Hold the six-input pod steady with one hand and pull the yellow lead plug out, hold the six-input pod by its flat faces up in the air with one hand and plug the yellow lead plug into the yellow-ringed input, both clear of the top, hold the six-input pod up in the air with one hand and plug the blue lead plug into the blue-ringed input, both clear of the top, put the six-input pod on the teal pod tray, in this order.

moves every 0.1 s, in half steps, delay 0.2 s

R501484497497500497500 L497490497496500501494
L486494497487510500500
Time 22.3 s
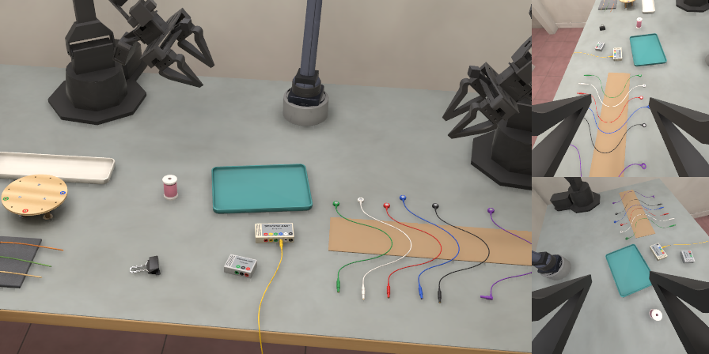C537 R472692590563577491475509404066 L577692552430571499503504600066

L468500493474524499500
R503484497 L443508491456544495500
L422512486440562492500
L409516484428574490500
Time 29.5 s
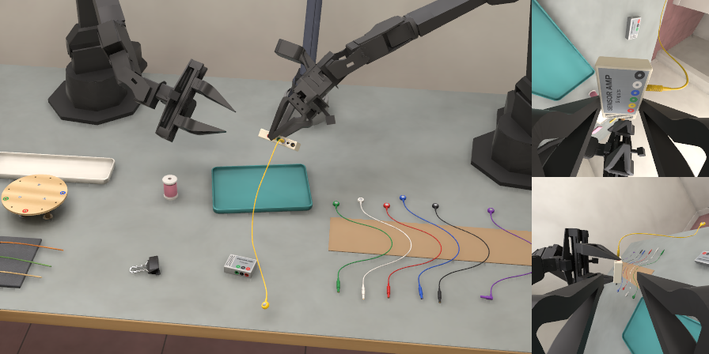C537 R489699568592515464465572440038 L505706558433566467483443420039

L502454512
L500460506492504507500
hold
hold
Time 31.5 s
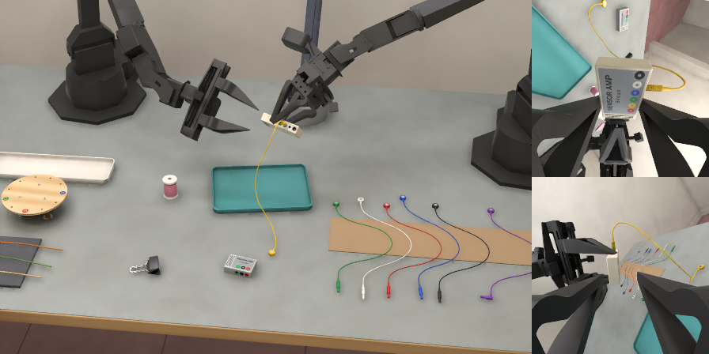C537 R502700573592511462466572440038 L506703561430562463480434428039

R562480473
R546478479494502496500
R532476484
R522476490
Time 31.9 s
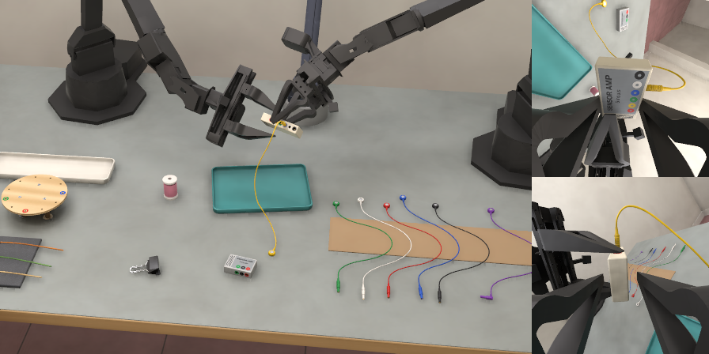C537 R511701569591511461465571439038 L506703561430562463480434428039

hold
R509476495494500496500
R508476497
hold
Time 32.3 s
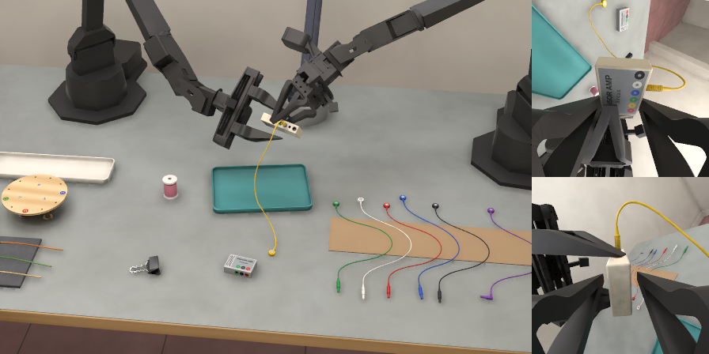C537 R513701568591511460465571439038 L506703561430562463480434428039

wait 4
R503468497493500494500 L497470503496502506500
R500460494493502492462 L498472501495504504500
R498458494 L497474499
R499460496493502492500
hold
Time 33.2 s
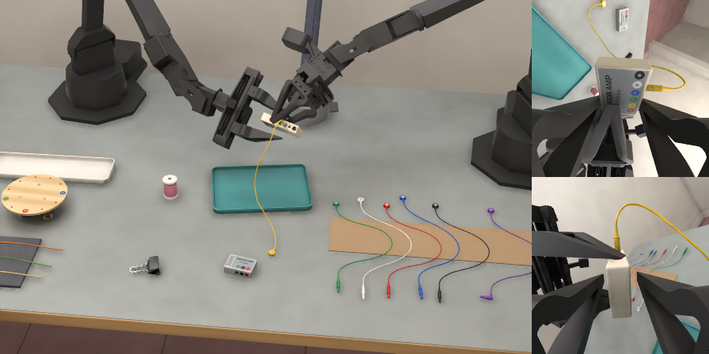C537 R513701568591510459465571439033 L506703561430562463479433429039

hold
hold
hold
hold
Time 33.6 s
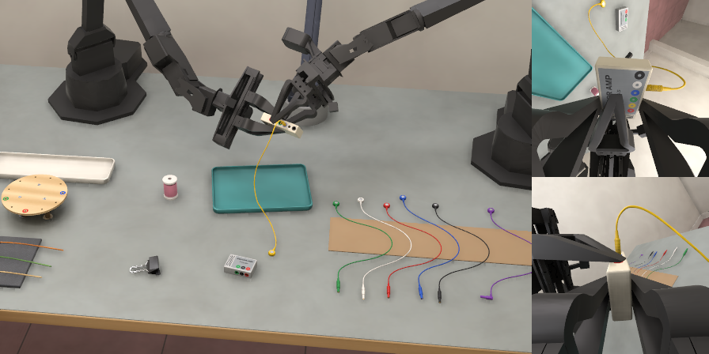C537 R513700567591509459465571439014 L506703561430562464478433429039

L497474499498500507517
hold
hold
R499464498 L497474499
hold
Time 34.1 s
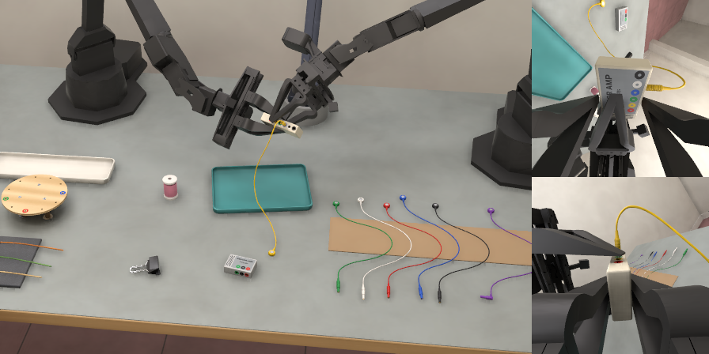C537 R513700567591509459465571439014 L506702561430562463478433429054

hold
L505468502
L520458508498500505500
L528452513505492507500
L529446515518480508500
L521450516534464511500
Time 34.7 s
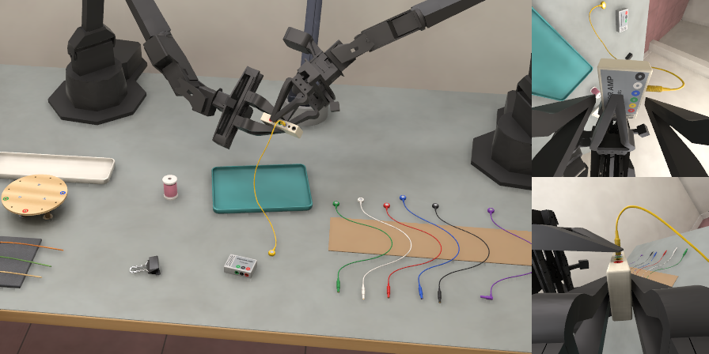C537 R513700567591509458465571439014 L508701561431562463479433429056

L517450513547448512500
L511442507552438515464
L509438501555432516500
L504440494553428517500
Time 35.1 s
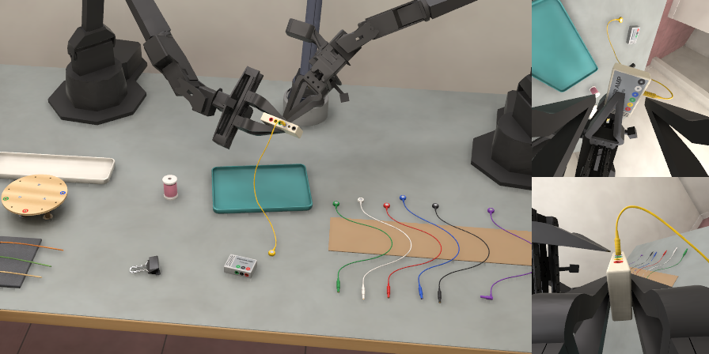C537 R513700567591509458465571439014 L511700563438568461497448414056

L501450487553426517500
L497460480550424516500
L495462476546422515500
L495466468543418514500
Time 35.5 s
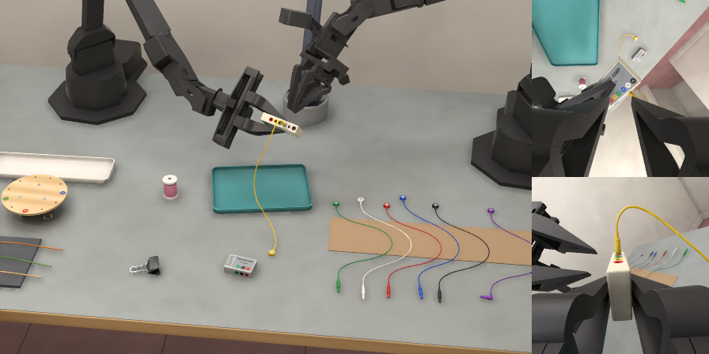C537 R513700567591509458465571439014 L513694562449577460536477410021

L494470466539416513500
L493476469535422513500
L492480473528432511500
L492482479519446510500
